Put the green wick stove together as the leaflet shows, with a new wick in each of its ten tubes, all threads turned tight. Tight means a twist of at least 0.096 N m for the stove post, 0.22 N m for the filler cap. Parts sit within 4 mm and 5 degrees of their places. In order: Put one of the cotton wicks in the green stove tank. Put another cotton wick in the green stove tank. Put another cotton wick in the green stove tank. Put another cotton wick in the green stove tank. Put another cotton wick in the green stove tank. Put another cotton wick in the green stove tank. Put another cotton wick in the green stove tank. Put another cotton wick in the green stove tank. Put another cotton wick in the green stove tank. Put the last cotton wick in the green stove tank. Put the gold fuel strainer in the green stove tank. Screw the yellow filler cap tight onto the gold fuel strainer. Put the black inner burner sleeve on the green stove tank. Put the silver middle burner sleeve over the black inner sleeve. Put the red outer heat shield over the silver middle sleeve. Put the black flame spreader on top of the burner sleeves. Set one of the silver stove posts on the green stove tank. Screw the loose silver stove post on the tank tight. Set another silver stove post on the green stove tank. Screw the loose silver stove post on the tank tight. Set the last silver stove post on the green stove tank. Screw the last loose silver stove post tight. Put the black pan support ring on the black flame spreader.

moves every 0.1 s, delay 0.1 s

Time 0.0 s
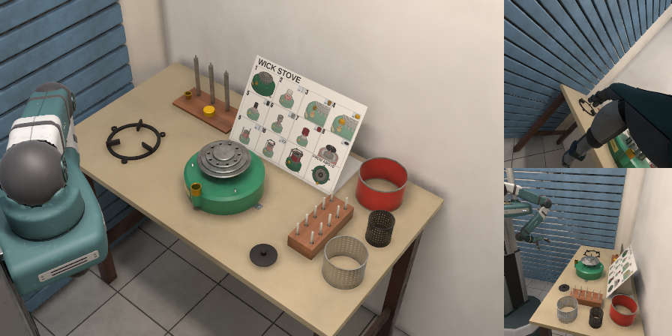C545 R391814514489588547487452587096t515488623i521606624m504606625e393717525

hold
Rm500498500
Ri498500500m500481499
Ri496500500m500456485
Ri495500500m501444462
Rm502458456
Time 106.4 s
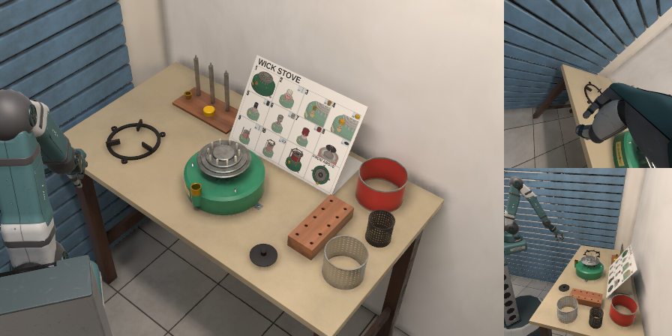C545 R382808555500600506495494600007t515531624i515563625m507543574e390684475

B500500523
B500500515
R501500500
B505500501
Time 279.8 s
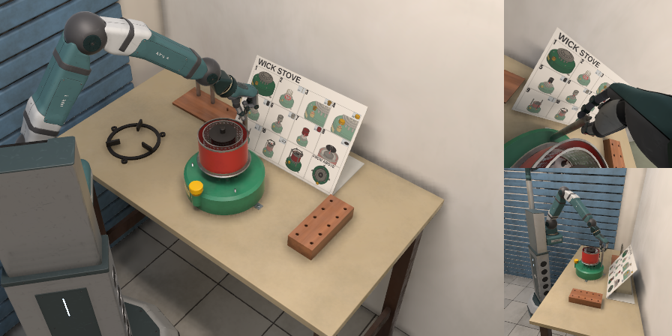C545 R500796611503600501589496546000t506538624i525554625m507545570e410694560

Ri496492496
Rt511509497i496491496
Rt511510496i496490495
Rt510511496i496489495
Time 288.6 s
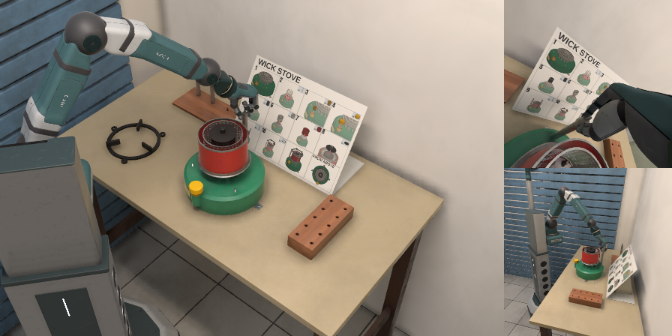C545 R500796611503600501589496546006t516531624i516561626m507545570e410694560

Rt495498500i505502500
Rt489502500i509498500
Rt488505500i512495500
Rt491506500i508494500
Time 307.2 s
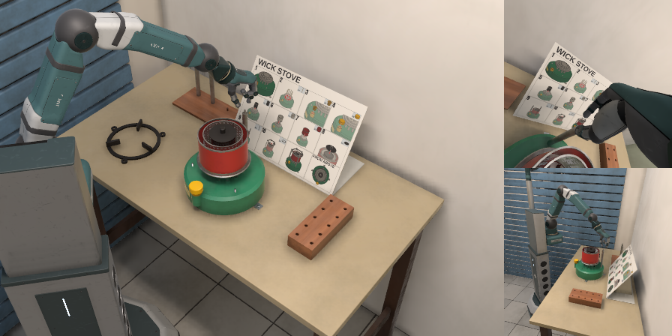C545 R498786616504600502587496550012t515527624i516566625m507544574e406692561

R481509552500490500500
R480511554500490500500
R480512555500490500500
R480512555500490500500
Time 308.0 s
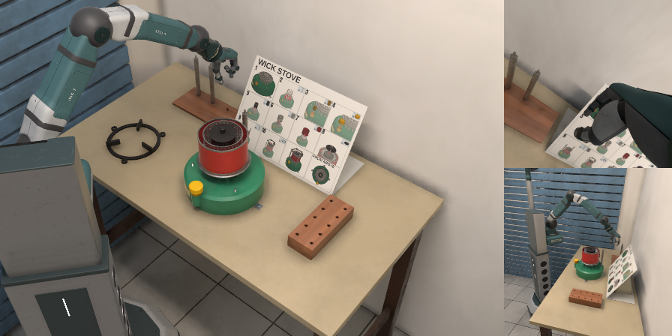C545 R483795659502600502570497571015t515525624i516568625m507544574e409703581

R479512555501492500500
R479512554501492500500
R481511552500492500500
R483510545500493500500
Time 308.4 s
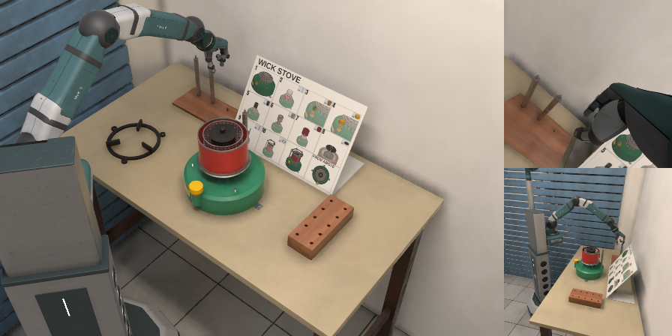C545 R475800681502600502561497579015t515525624i516568625m507544574e410713593

R487508534501495500500
R491505521
R495501510
hold
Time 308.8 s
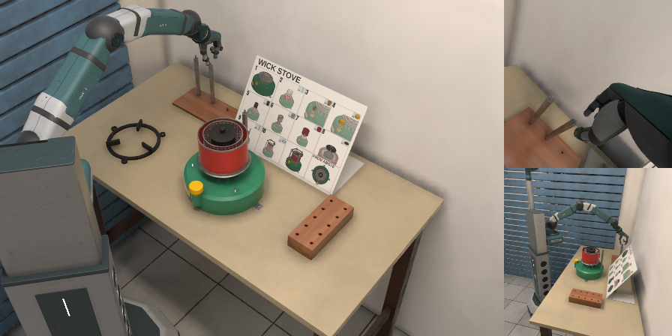C545 R471802694502600502556497582015t515525624i516568625m507544574e410719598

hold
R500500500
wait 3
R500506500
R499513500
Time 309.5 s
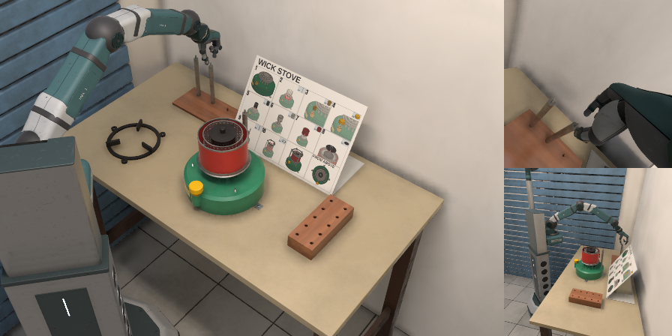C545 R471802694502600503557496582015t515525624i516568625m507544574e410720598

R499518500
R499518501
R500515500
R500511500
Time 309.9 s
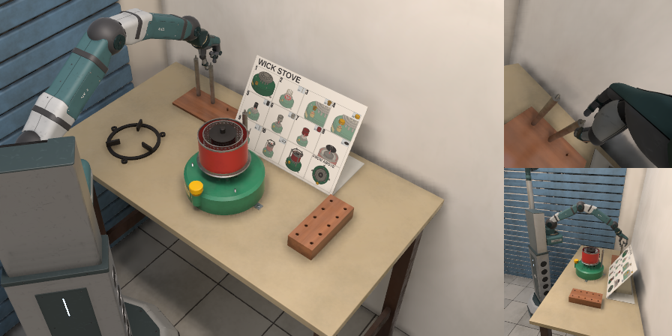C545 R470810694502600503556497582015t515525624i516568625m507544574e411722600

R500506500
hold
hold
Rt500506500i500496500
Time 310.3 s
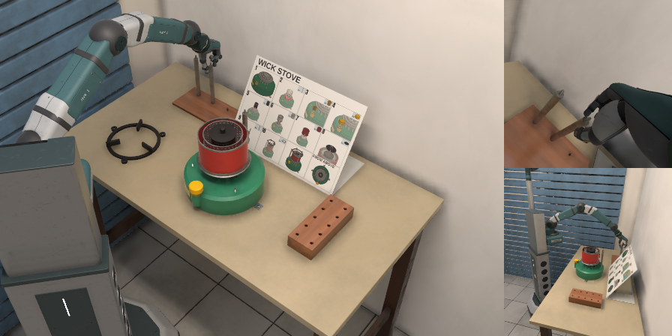C545 R470812694502600503556496582015t515525624i516568625m507544574e411723600

hold
Rt500506500i500496500
Rt500505500i500496500
Rt500504500i500496500
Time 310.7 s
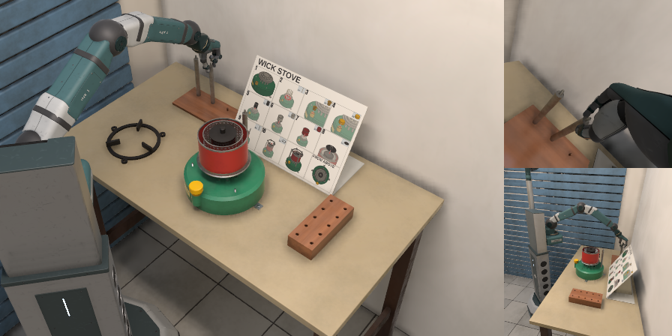C545 R470812694502600503556497582006t515532625i516563625m507544574e411723600

Rt500505500i500496500
Rt500501500
Rt500505498i500495498
Rt501511496i502489496m500500497
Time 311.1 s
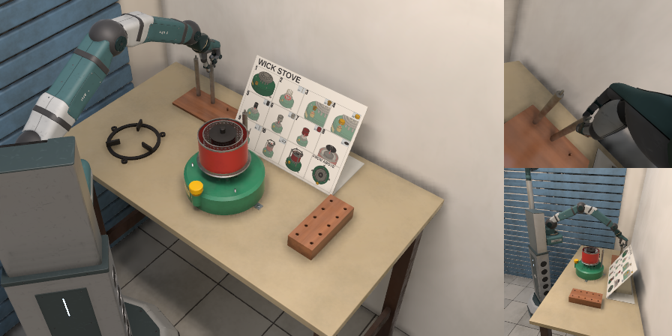C545 R470812694502600503556496582004t515533625i515561626m507544574e411723600

Rt501516494i502485494
Ri502486495m500500497
R500496500m500500497
R500492500m500500497
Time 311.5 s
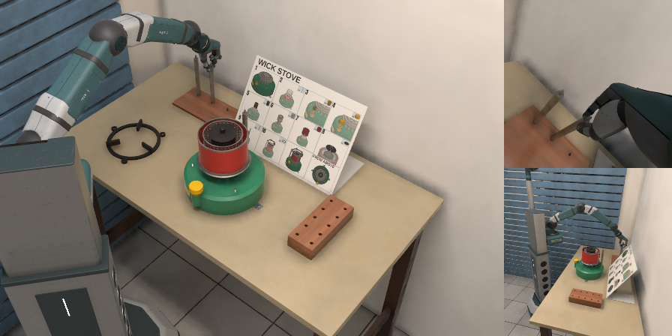C545 R470811694502600503556497582002t515535624i516560625m507544570e411723600

R500489500m500500497
R500487499
R499482494m500500497
R498478486
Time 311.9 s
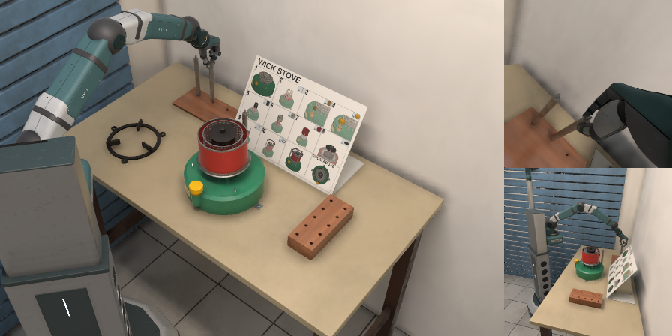C545 R470805693502600503557496582002t515535624i516560625m507544567e410720599

R497478470500502500500
R495481456500503500500m500500497
R494482447500504500500
R494483444499505500500
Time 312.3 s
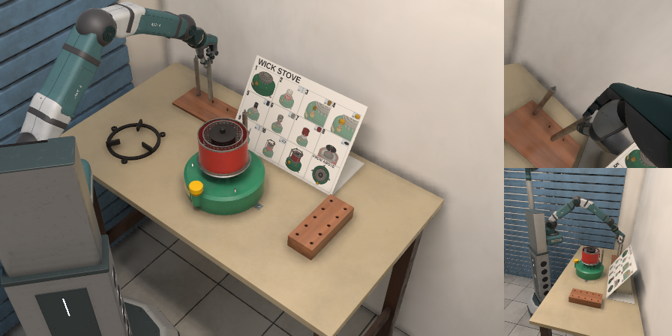C545 R468797675503600504560495580002t515535624i516560625m507544564e406706588

R495483444499505501500
R495483444499506501500
R494483443499506501500
R495482443499506500500
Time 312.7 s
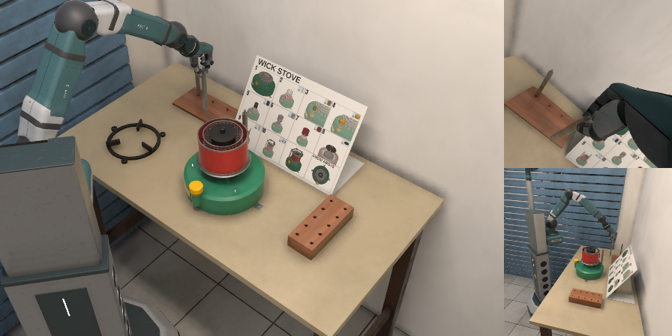C545 R465790652503600503567496574002t515535624i516560625m507544563e398693572

R495482443499507500500
R495483443499507501500
R495483443499508501500
R496483443499508500500
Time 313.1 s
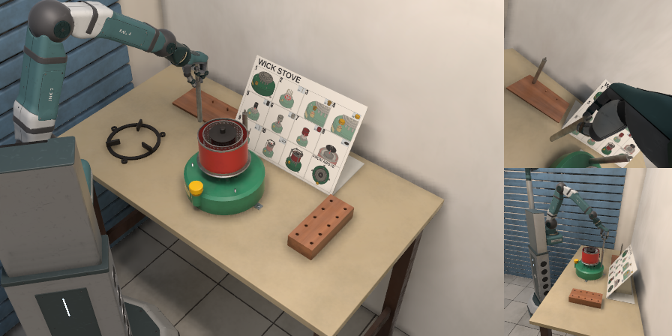C545 R462783629503600503574496567002t515535624i516560625m507544563e388685557

R496483442499509500500
R496483443499509500500
R496483445499510501500
R496486449499509501500
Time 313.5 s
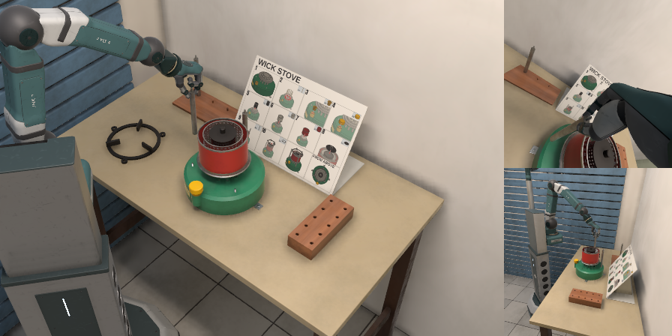C545 R460776607503600503582496556002t515535624i516560625m507544563e375681544

R497495459499508500500
R499508470499506500500
R501524483
R502536492
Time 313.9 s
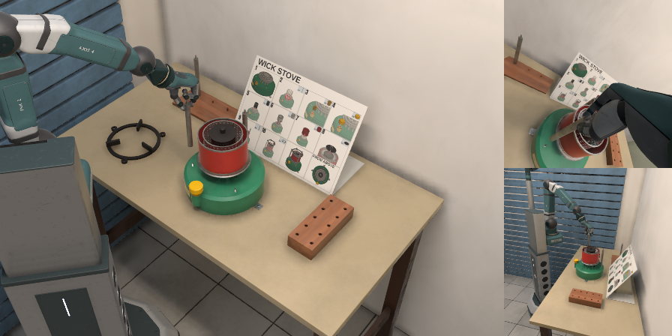C545 R459780597503600502586496551002t515535624i516560625m507544563e370681540

R502534497
R501525498
R500512499
R500504499
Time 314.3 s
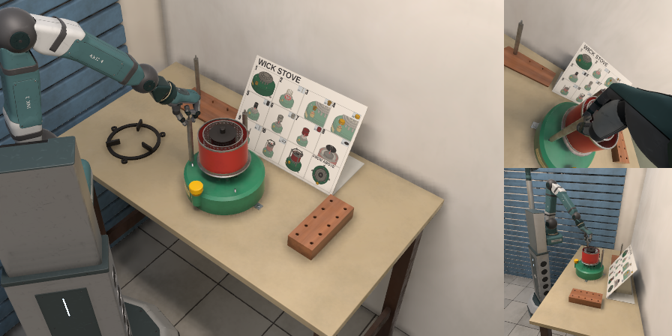C545 R459790596503600501586497551002t515535624i516560625m507544563e377681544

hold
hold
hold
hold
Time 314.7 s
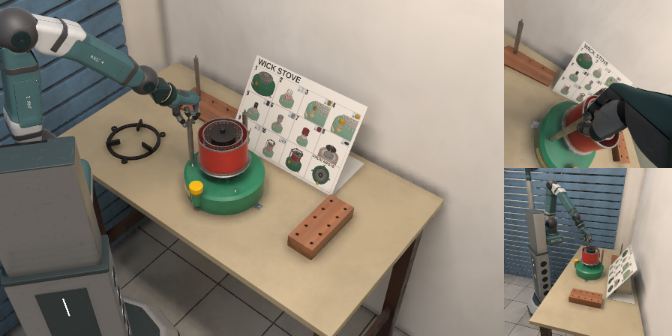C545 R459790596503600501586496551002t515535624i516560625m507544563e377681544

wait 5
R500501500
R500503501
R500504501
R500504501
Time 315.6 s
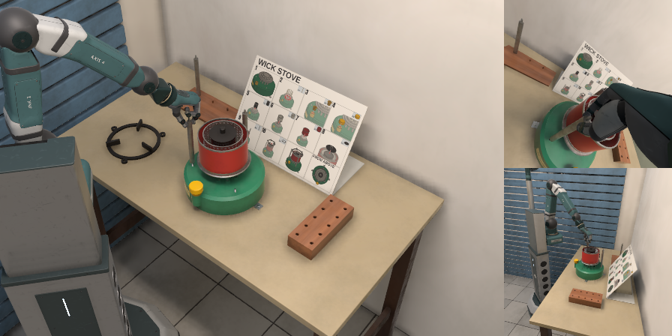C545 R459791596503600502586496551002t515535624i516560625m507544563e378682544

R500504500
R500505500
R500505500
R499505499
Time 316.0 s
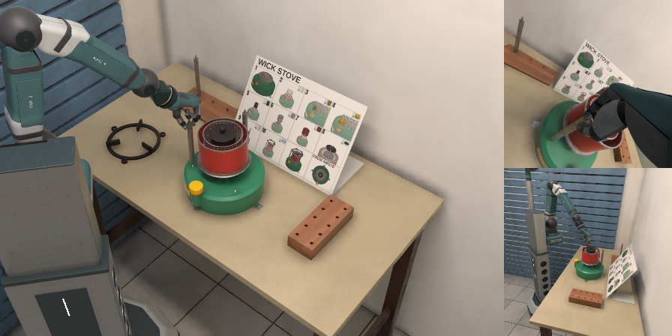C545 R459794596503600502586496551002t515535624i516560625m507544563e379682545

R499505499
R499504499
R500503500
hold
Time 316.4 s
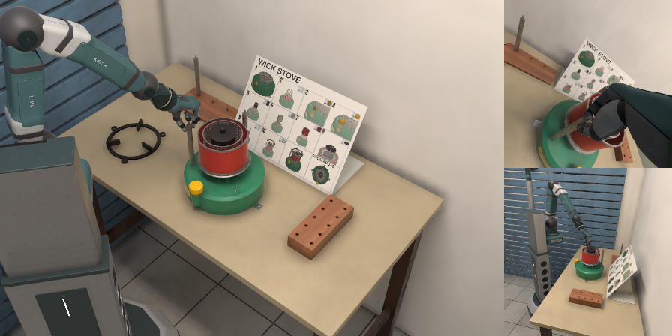C545 R459795596503600502586496551002t515535624i516560625m507544563e380682545

R500500500
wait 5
Rt501513496i502487496
Rt501505498i501496498m500500501
Rt500495500i500504500m500500502
Rt498496500i501504500m500500503
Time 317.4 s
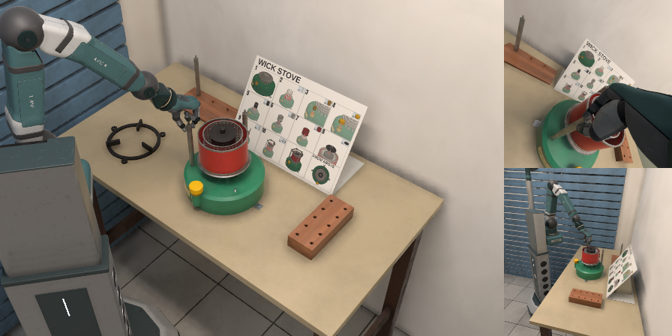C545 R459795596503600502586496551004t515534624i516561625m507544564e380682545

R501500500t494498500i506503500m500500503
Rt490502500i510499500m500500503
Rt489505500i511495500
Rt493506500i507494500m500500502
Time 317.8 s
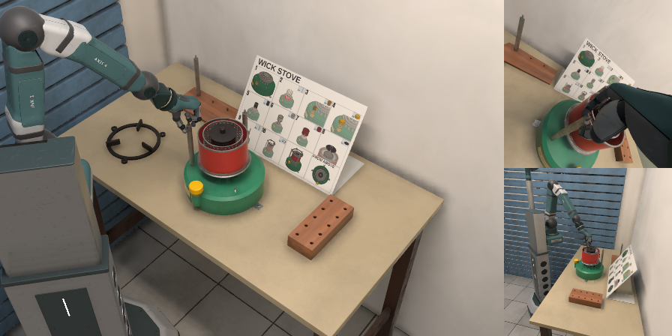C545 R459795596503600501586497551005t506533624i525562625m507544568e380682545

Rt500508500i500492499
Rt507511499i495489497
Rt510513498i494487496m500500501
Rt511508499i496492498
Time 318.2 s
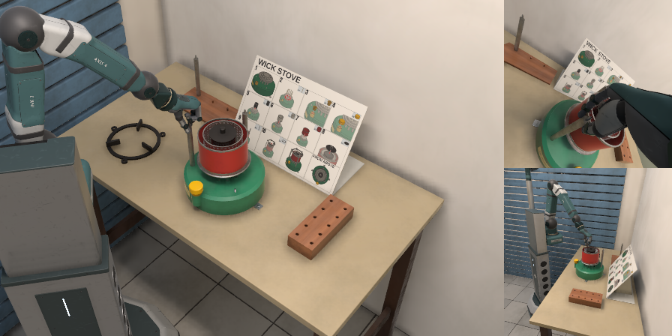C545 R459795596503600501586496551000t505539624i525555624m507544569e380682545

Rt511508498i496492497
hold
Rt511510497i496492496
Rt511511496i496491496
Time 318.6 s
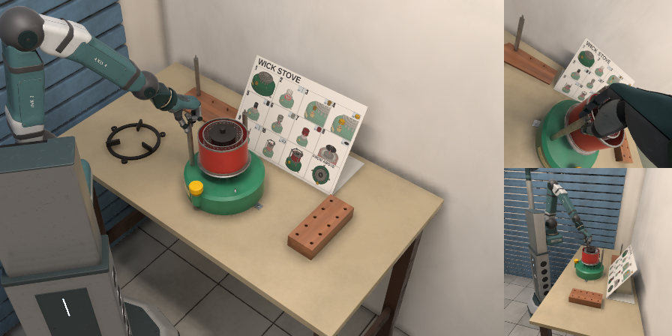C545 R459795596503600501586496551000t508536625i522557625m507544569e380682545

Rt511512495i496490495m500500501
Rt510513495
Rt509514495i498489496
hold
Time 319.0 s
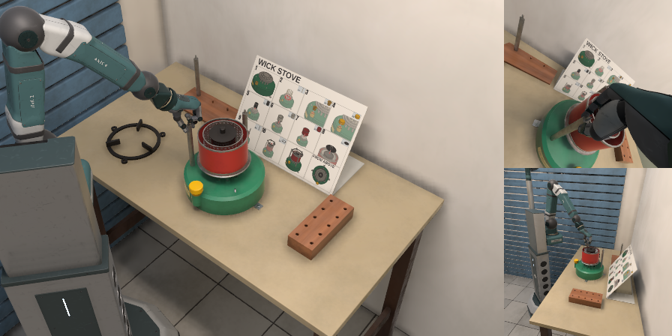C545 R459795596503600501586497551002t513534624i516559625m507544570e380682545

Rt504499499i499502500
Rt503496500i500505500
Rt502496500
Rt497498500i503503500
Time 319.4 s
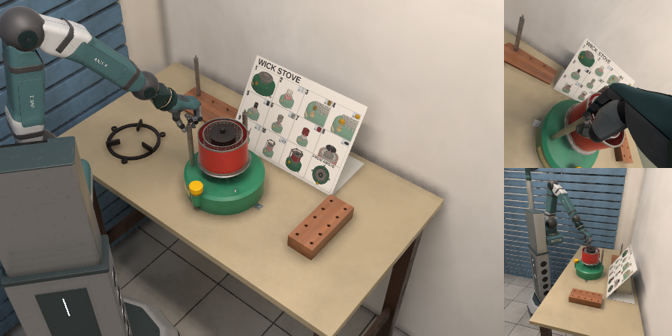C545 R459795596503600501586496551008t516531624i516563625m507544570e380682545

R500500500t491501500i508500500
Rt487504500i511496500
Rt489506500i510494500
Rt496508499i503493499
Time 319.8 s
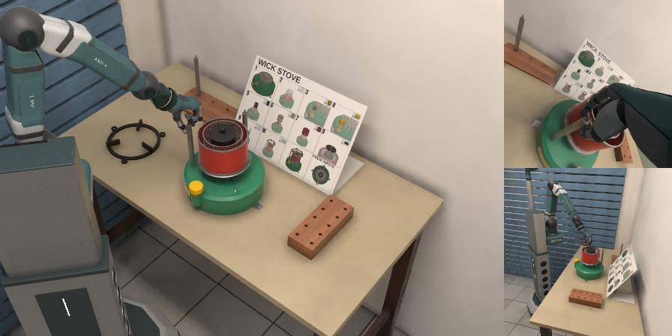C545 R459795596503600501586496551004t504533624i527561625m507544570e380682545

Rt505511499i497490498
Rt510513498i494487496
Rt511508499i495491498
Rt511508498i496493497
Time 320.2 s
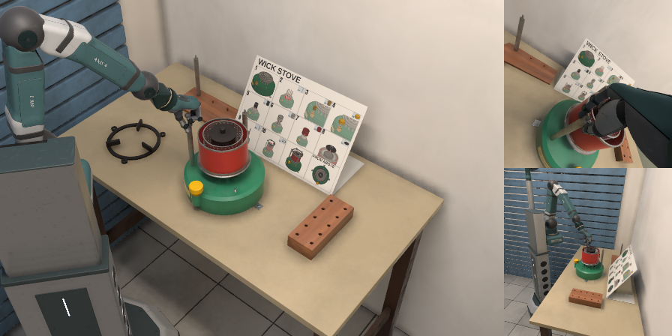C545 R459795596503600501586496551000t506538624i524555625m507544570e380682545

Rt511508498
Rt511509497i497492496
Rt511510496i496491496
Rt511511496
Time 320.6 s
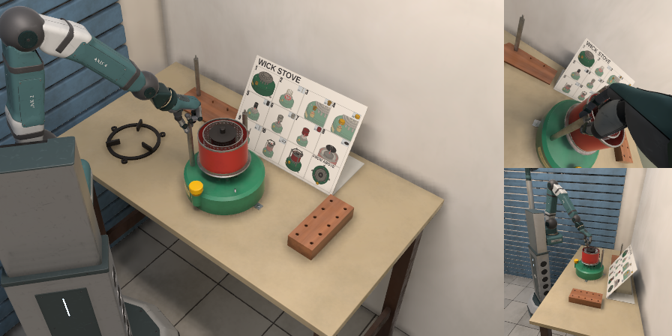C545 R459795596503600501586496551000t508536624i522557625m507544570e380682545

Rt510512496i496490496
Rt510514495
hold
Rt504500500i498501500
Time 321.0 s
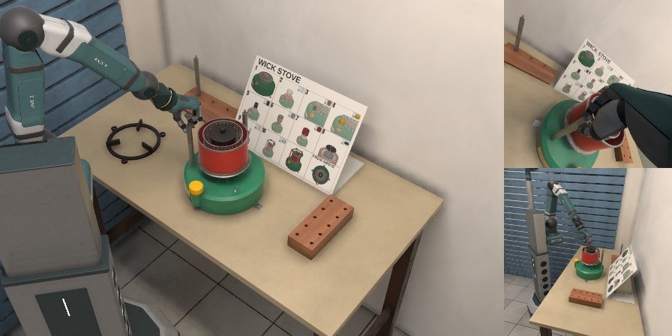C545 R459795596503600501586496551002t513534624i517559625m507544570e380682545

Rt503498500i498504500
Rt503496500i499505500
Rt499497499i501504499
Rt493499499i506501499
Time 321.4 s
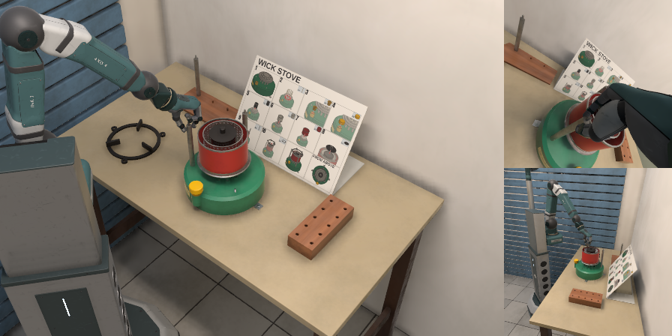C545 R459795596503600501586496551008t516531624i516563625m507544570e380682545

Rt488503500i510498500
Rt488506500i511495500
Rt494507500i507494500
Rt502510499i500491499
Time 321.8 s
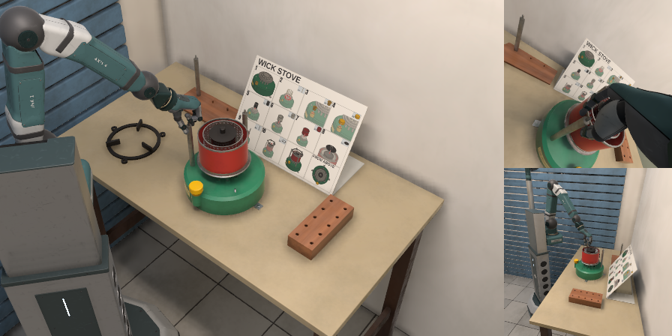C545 R459795596503600501586496551000t503536624i528559625m507544570e380682545

Rt509512498i495488497
Rt510512498i494487496
Rt511508499i496492498
Rt511508498i496493497
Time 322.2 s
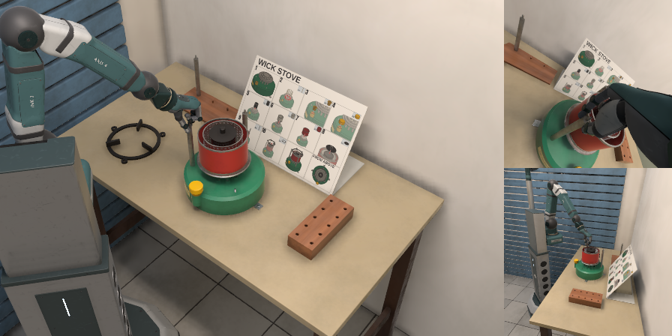C545 R459795596503600501586496551000t506538624i524555625m507544570e380682545

hold
Rt511510497i496492496
Rt510511496i496491496
Rt511512495
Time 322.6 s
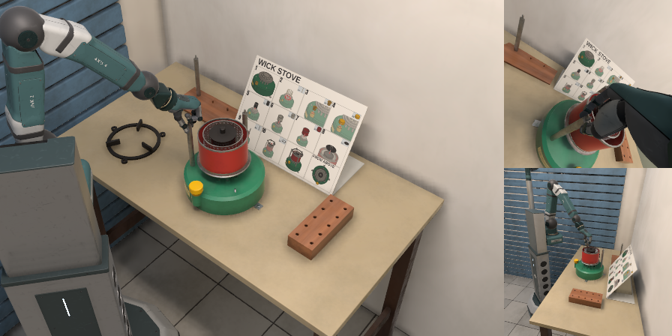C545 R459795596503600501586496551000t509536625i521558625m507544570e380682545

Ri497489495
Rt509514495
hold
R500500500t503499500i499503500
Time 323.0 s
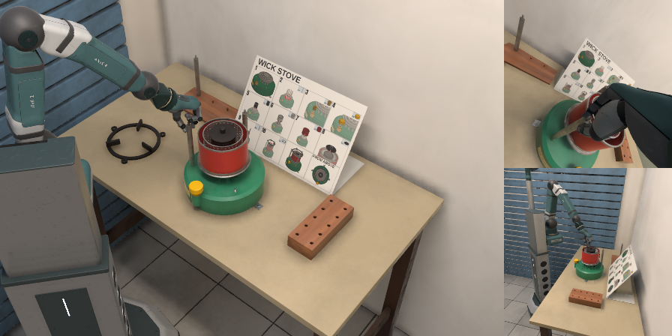C545 R459795596503600501586496551002t514534624i516559625m507544570e380682545

Rt503496499i500505500
Rt501496500i500505500
Rt496498500i504503500
Rt490502500i509499500
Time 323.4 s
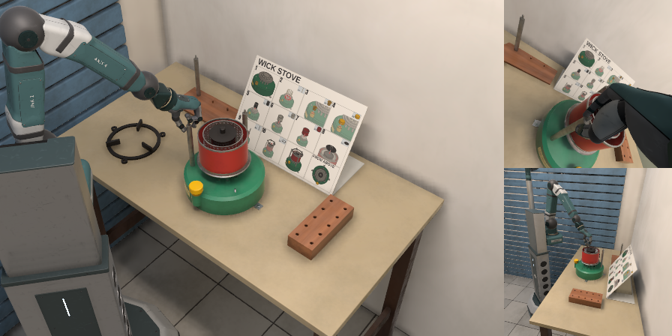C545 R459795596503600501586496551009t514530624i518564625m507544570e380682546

Rt487505500i511495500
Rt491507500i509494500
Rt498508499i502492499
Rt506511499i496489498
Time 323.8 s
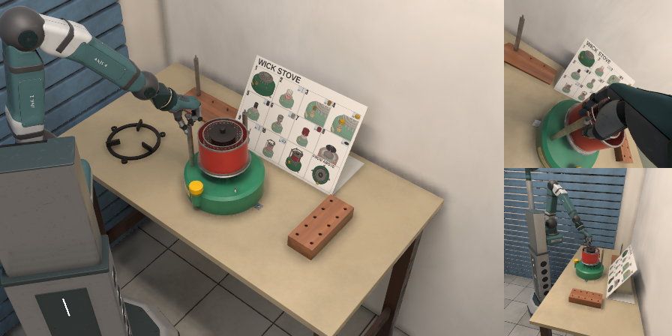C545 R459795596503600501586496551000t503536624i528558625m507544570e380682546

Rt510513498i494487496
Rt511508499i495492498
Ri496493497
Rt511508498
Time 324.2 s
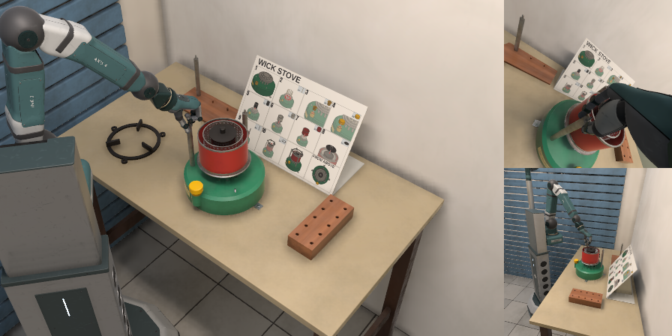C545 R459795596503600502586496551000t507537625i523556625m507544570e380682545

Rt511510497i497492496
Rt511511496i497491496
Ri496490495
Rt511512495
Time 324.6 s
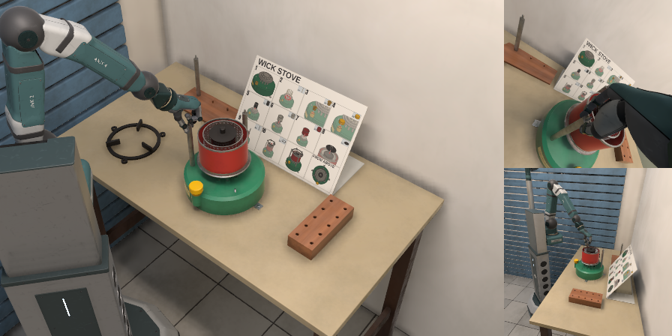C545 R459795596503600501586496551001t509535624i520558625m507544570e380682545

Rt510513495
Ri500488496
Rt504500499i498501500
Rt503497500i498505500
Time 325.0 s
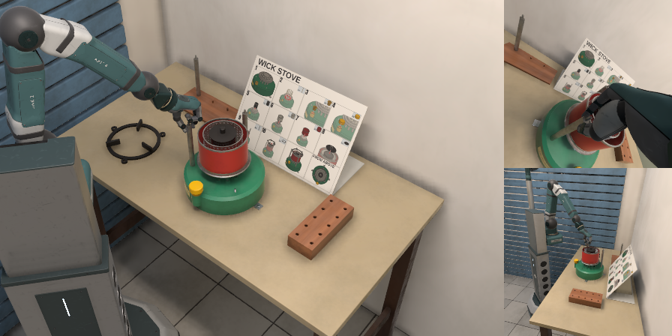C545 R459795596503600501586496551003t514534624i517559625m507544570e380682546

Rt503496500i499505500
Rt498498500i502504500
Rt492500500i507500500
Rt488504500i511497500
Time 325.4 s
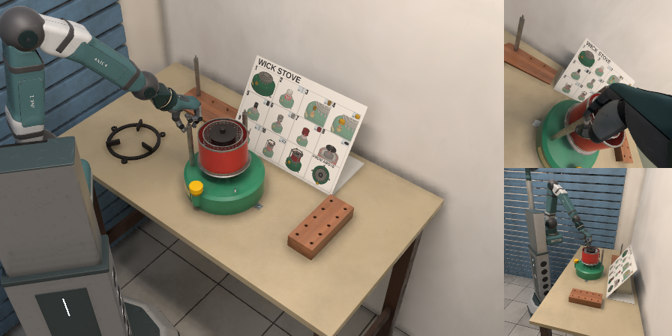C545 R459795596503600501586496551008t513530624i518564625m507544570e380682546

Rt488506500i510494500
Rt495508499i505493499
Rt503510499i498490498
Rt510512498i495488497
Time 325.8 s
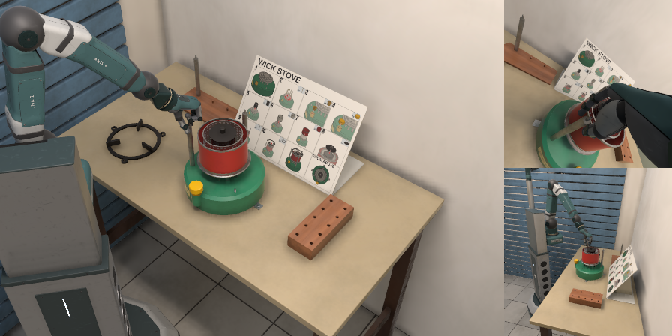C545 R459795596503600501586497551000t504538624i526555624m507544570e380682546

Rt512508499i495491497
hold
Rt511508498i496493497
hold
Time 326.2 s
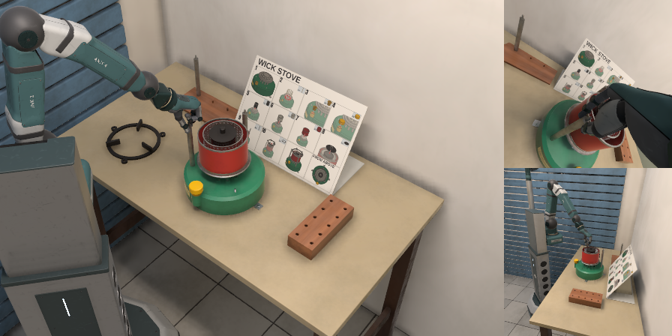C545 R459795596503600501586496551000t507537624i523556625m507544570e380682545

Rt511510496i496491496
Rt511511496i496491496
hold
Rt510513495i497489495
